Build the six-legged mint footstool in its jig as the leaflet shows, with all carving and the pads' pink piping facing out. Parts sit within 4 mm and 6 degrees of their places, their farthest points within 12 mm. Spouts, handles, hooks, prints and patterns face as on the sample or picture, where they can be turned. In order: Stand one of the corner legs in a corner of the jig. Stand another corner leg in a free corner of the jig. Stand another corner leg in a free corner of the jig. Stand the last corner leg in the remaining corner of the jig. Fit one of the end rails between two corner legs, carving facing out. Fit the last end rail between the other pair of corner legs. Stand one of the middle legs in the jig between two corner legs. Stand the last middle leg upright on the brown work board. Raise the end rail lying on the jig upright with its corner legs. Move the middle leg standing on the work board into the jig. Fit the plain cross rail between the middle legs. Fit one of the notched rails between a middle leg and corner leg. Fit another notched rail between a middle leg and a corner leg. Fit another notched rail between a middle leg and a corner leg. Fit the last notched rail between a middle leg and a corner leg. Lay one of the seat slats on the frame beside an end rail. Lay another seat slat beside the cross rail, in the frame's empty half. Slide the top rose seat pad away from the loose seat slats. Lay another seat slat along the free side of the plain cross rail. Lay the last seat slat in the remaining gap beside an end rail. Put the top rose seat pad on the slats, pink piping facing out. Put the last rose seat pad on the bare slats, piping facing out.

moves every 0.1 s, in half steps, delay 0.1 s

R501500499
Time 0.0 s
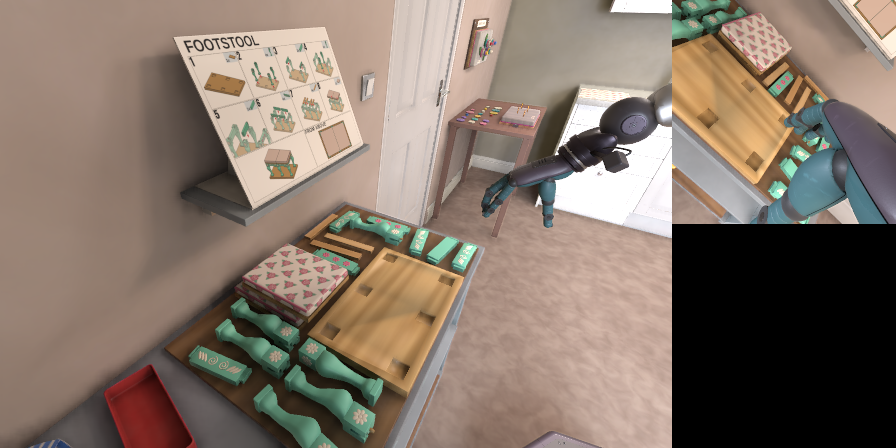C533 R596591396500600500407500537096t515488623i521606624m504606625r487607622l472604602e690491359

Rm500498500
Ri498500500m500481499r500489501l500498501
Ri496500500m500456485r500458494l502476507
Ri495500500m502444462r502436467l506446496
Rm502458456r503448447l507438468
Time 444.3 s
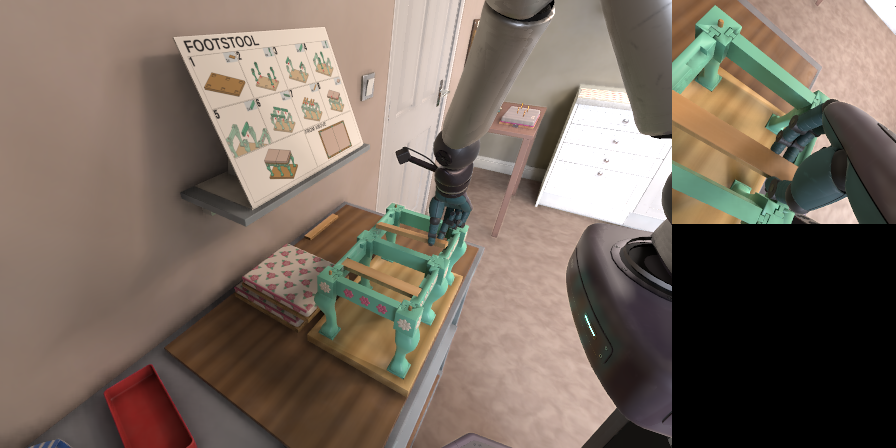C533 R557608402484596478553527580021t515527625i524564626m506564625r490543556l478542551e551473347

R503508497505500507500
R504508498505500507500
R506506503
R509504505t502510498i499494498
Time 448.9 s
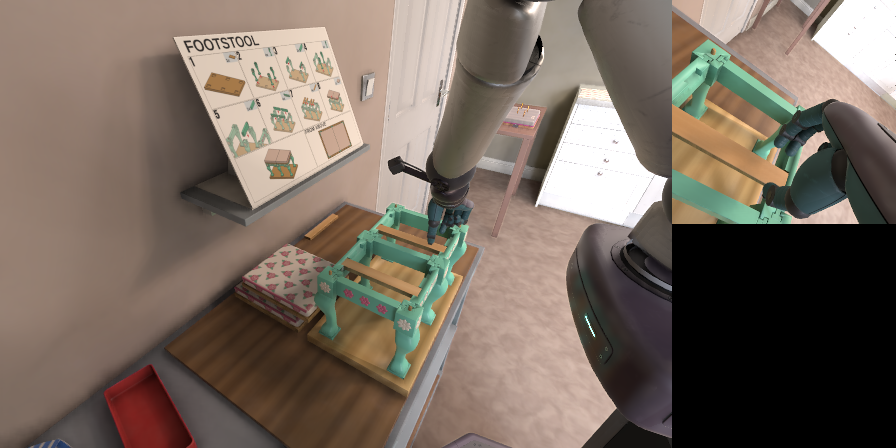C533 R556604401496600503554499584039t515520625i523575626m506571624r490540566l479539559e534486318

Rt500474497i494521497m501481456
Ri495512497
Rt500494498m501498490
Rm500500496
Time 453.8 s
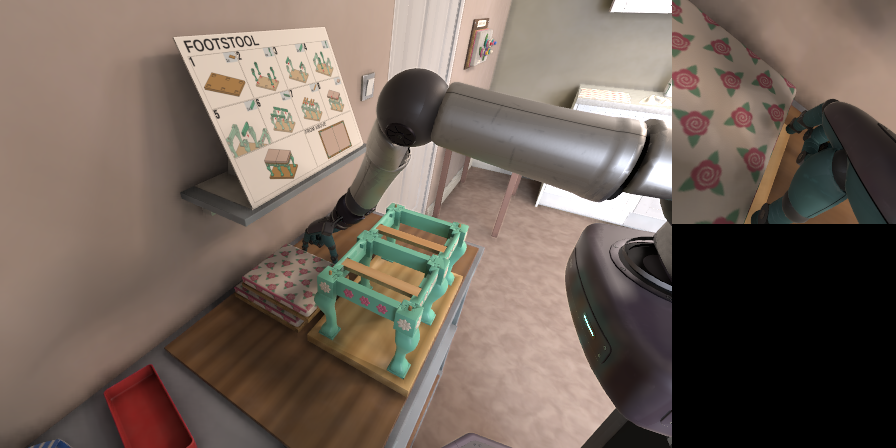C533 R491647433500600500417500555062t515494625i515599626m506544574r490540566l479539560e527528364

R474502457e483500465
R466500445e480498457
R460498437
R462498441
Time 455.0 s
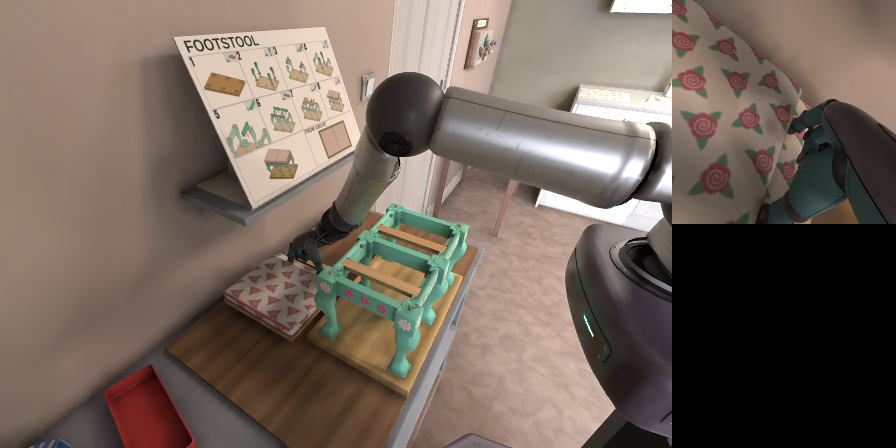C533 R482647420500600500417500555062t515494625i515598625m506544574r490540566l479539560e522528354

R509442505
R504454501
R503474500i500499500
Re500496497
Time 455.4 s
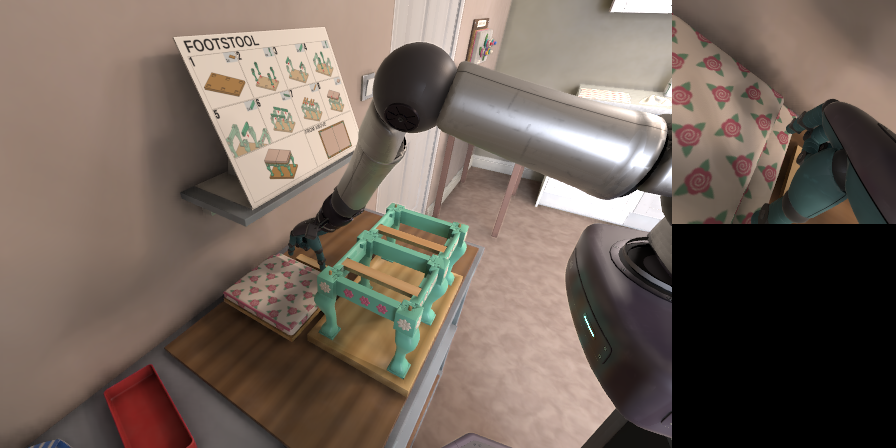C533 R483639421500600500417500555062t515494625i515600626m506544574r490540566l479539560e524520354

hold
hold
hold
Ri501500500m500500501
Rt500498500i503502500m499501510
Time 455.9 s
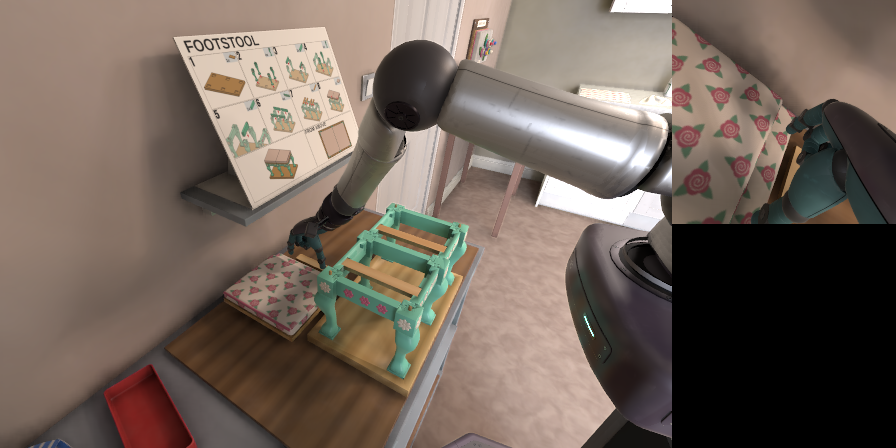C533 R482638421500600500417500555062t515494625i515599625m506544574r490540566l479539560e524519354

Rt500496499i506504499m498513533
Rt500495499i506505499m499543548
Rt500495499i506505499m501557539
Rm502550518
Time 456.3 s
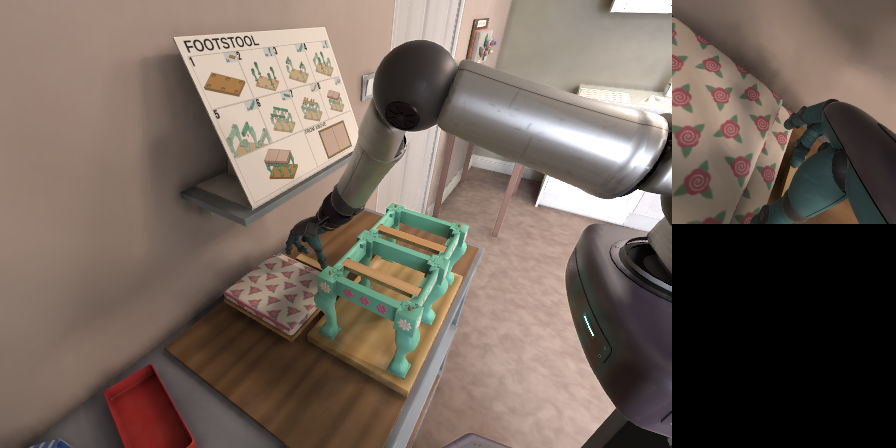C533 R482638421500600500417500555073t515491624i520603625m505555607r490540566l479539560e524519354

Ri502501500
Rm500510499
hold
hold
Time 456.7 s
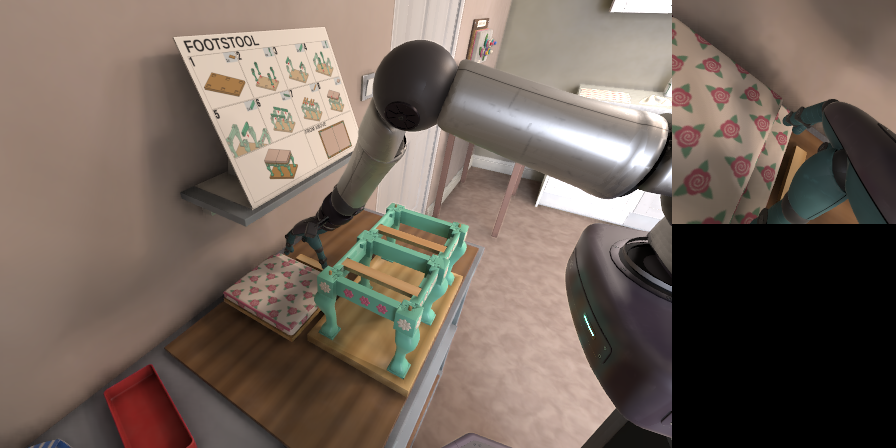C533 R482638421500600500417500555096t515488623i524606624m506606625r490540566l479539560e524519354

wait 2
B499495500
B497483500
B494469500
B491456500
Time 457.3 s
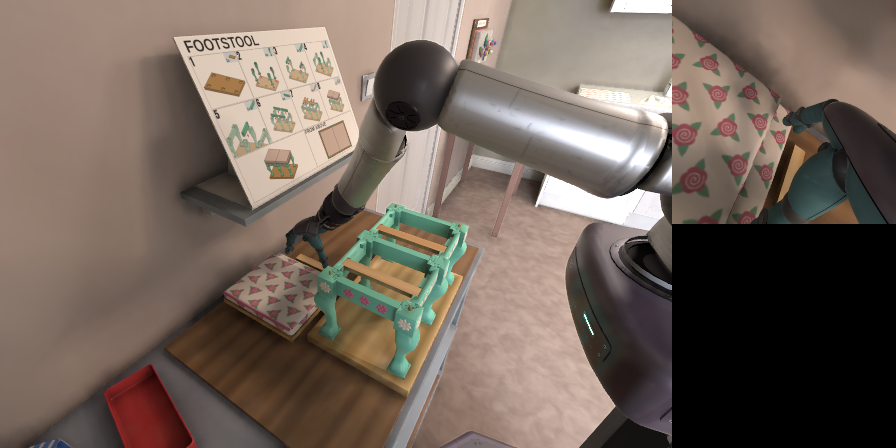C533 R483638422500600501417500555096t515488623i524606624m506606625r490540566l479539560e525519356

B489447500
B488443500
B489444500
B490450500
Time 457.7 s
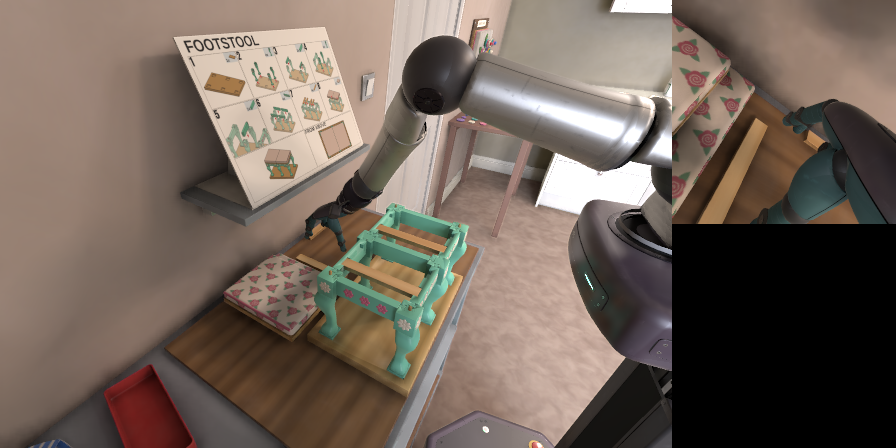C533 R497638442500600500417500555096t515488623i524606624m506606625r490540566l479539560e538519375

B492459500
B494471500
B497485500
R500498494
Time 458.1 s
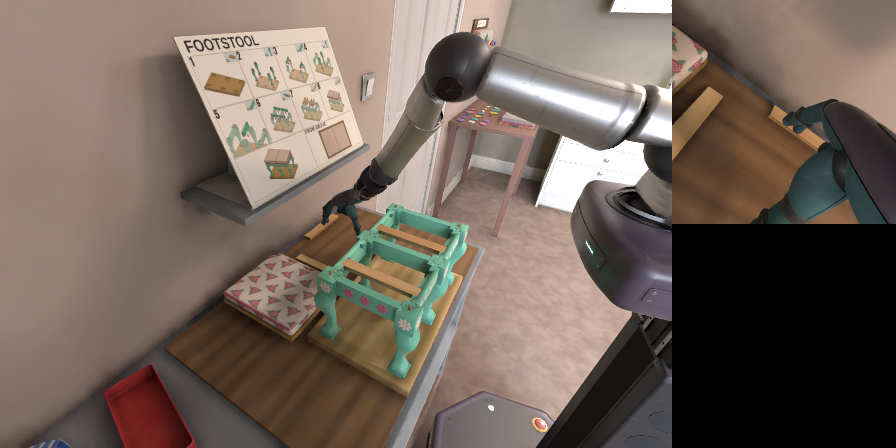C533 R507638459500600500417500555096t515488623i524606624m506606625r490540566l479539560e548519391

hold
hold
hold
hold
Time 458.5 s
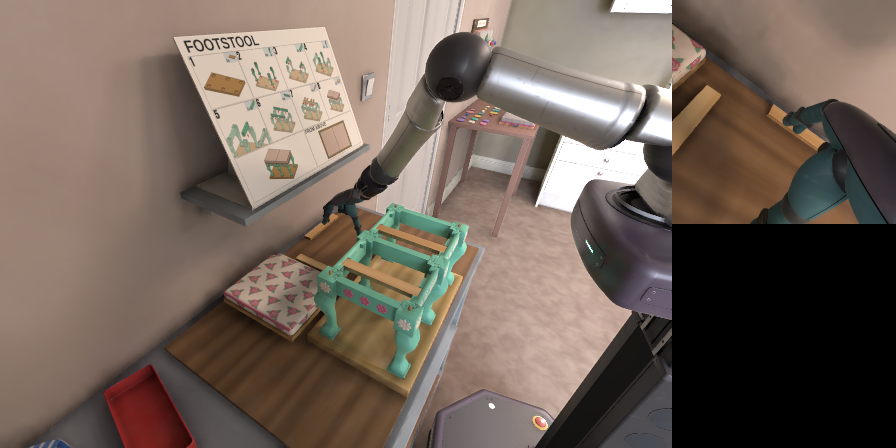C533 R507638458500600500417500555096t515488623i524606624m506606625r490540566l479539560e549519392

hold
hold
hold
hold
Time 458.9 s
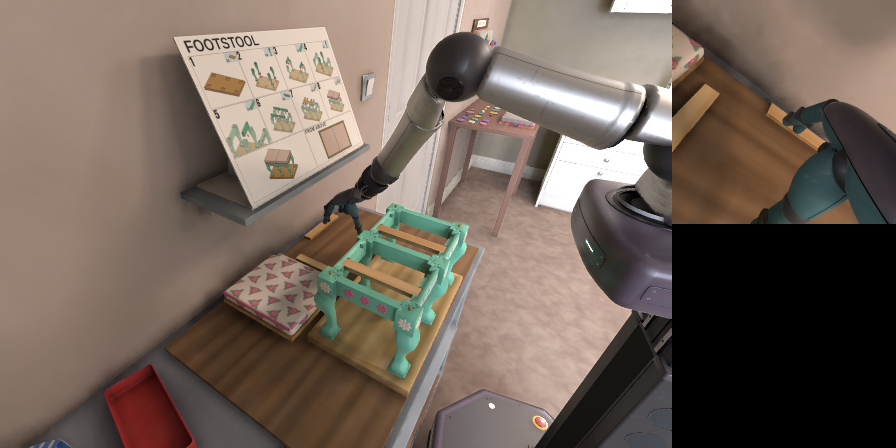C533 R507638459500600500417500555096t515488623i524606624m506606625r490540566l479539560e549519392

hold
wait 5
R502484507499500510500t500516501i500489501m500489500
R499470513500500521500t500517501i500488501m500487500
R492458512501506531500t500515501i500487500m500488500
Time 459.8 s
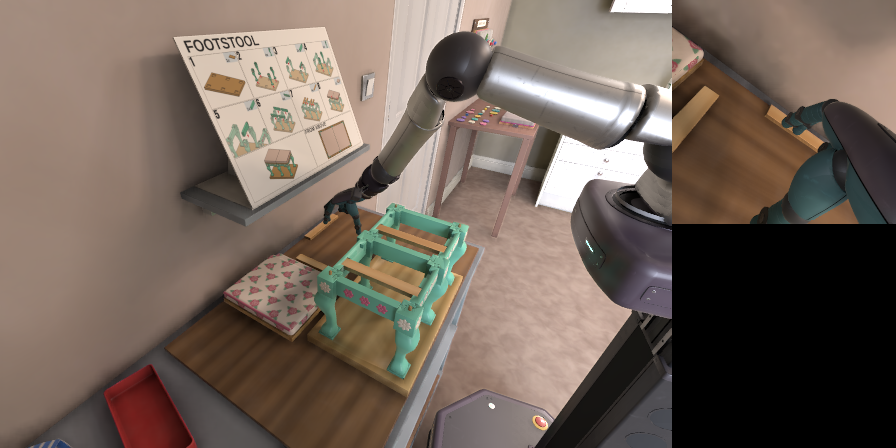C533 R507637459497600500417498555089t515496624i524599626m506601625r490540566l479539560e549519392

R486458503504512534500i500489500m500488500
R480466492507520531500t500505500i500499500m500498500
R477476484510526525500t500510500i500498500m500496500r500500498l500500498
R478486483511532518500t500502500m500499500r499500500l501500500
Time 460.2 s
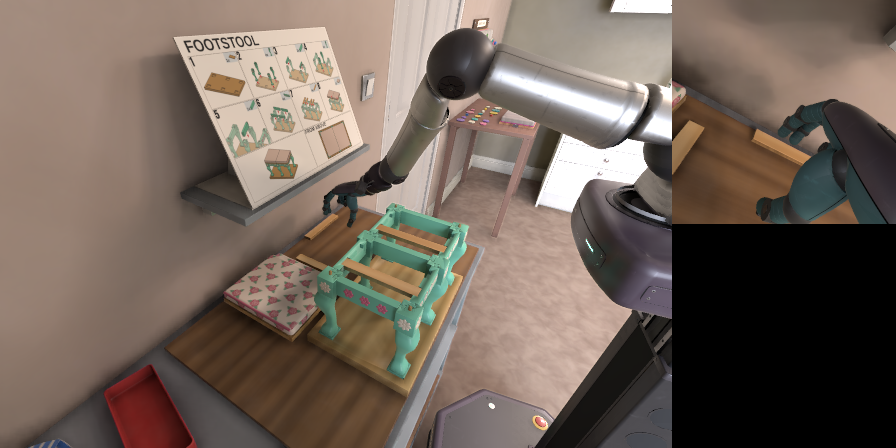C533 R504631460479598503423481561068t515507624i524589626m506590625r490540566l479539560e548518390

R479496478510536512500t500504500i500495500m500496500r500500499l500500499
R482506478510540507500t500497500r500500501l500500501
R483514477508544500500
R486520477507548495500
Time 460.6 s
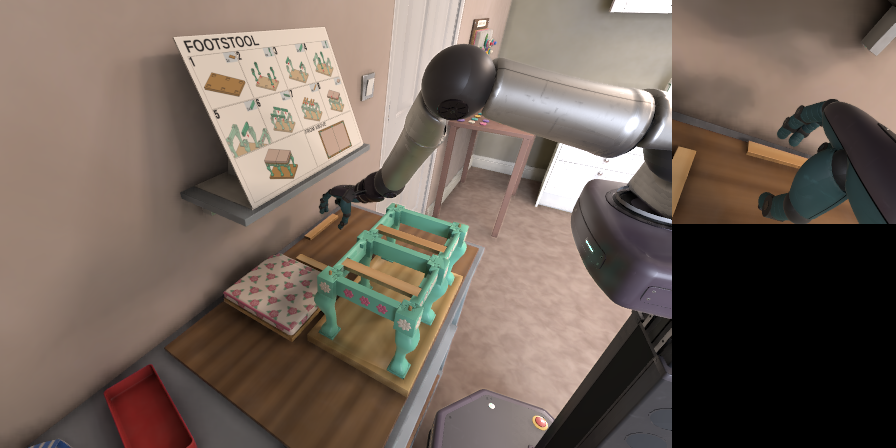C533 R500631457474596514439473575061t515510624i524586625m506586625r490540565l478539559e544522376

R488526475504548493500
R490530475500548492500
R495532476498548490500
R498534476495548490500
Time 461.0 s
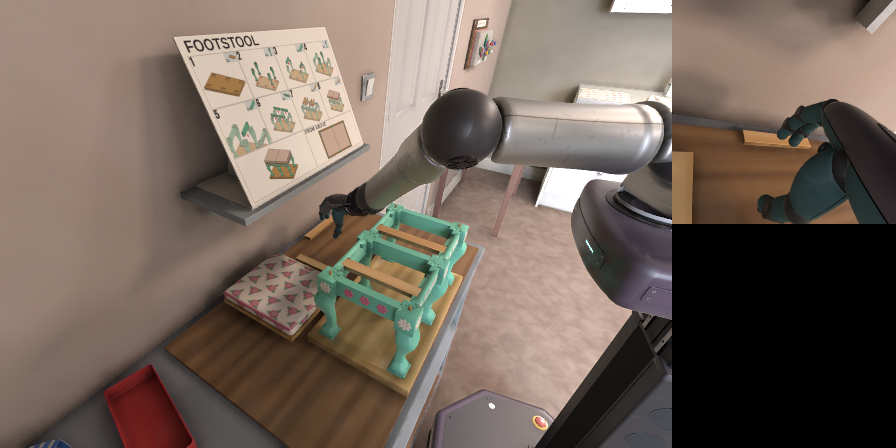C533 R498634454482596521458473587062t515509624i524585625m506586625r490540566l478539560e542533358

R499536475492548490500
R500536473490548491500e506560476
R502534474488548492500
R506532476488548492500
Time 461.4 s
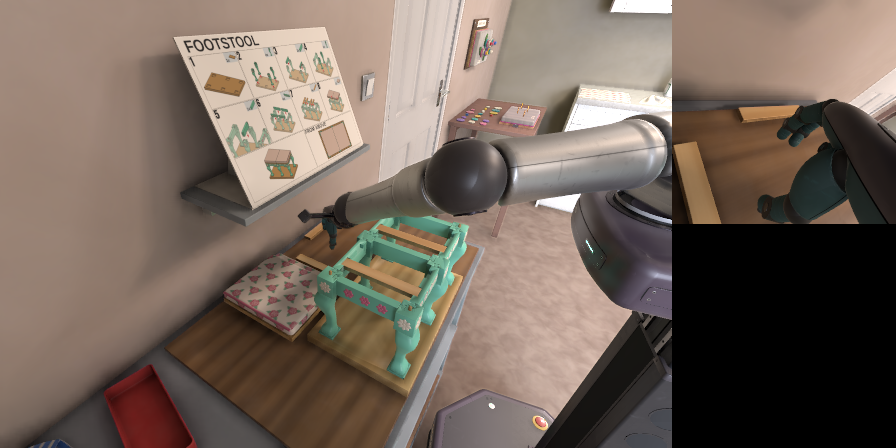C533 R498641449495598520486480597062t515509624i524585625m506586625r490540566l478539560e543546348

R507530474487548494500
R509530476486546495500
R509526473484546499500
R509524473485546502500
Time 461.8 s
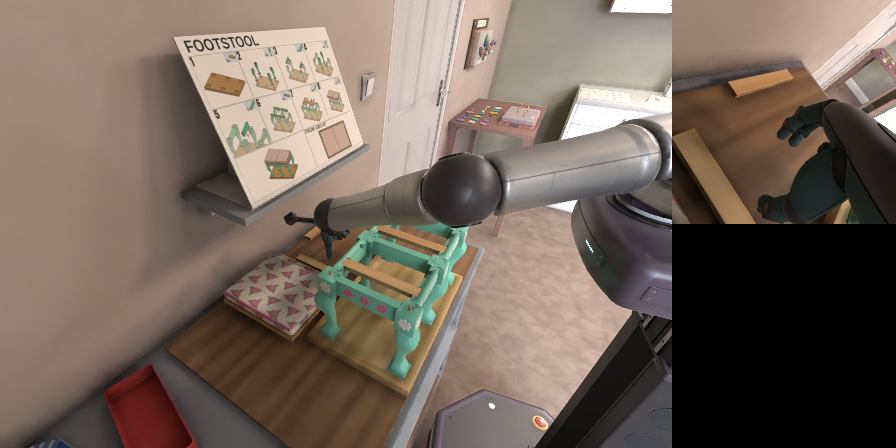C533 R499646445502599514510486599062t515509624i524585625m506586625r490540566l478539560e543551350

R509522473486548503500
R509518473487546505500
R509514476489546506500
R506508481490540508500
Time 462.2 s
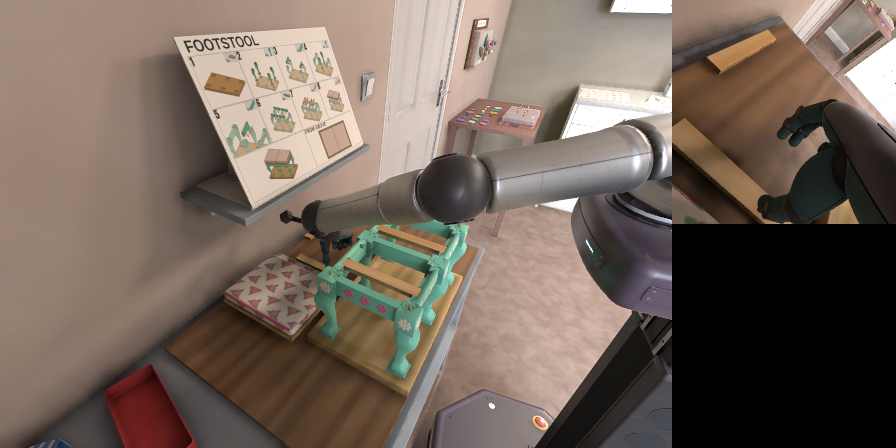C533 R500651439503600504540495592062t515509624i524585625m506586625r490540566l478539560e543554355

R505506488495532506500
R504502496496520504500
hold
R503498500
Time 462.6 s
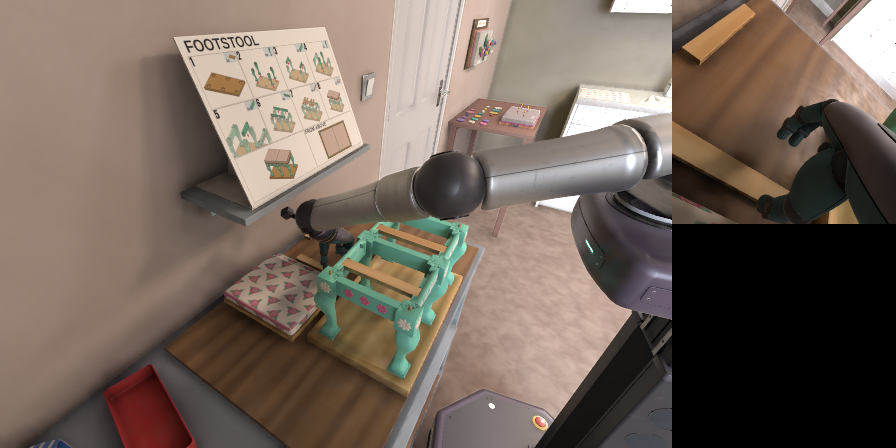C533 R500652437500600501555499584062t515509624i524585625m506586625r490540566l478539560e543554359

hold
hold
hold
R498512496
R497522492
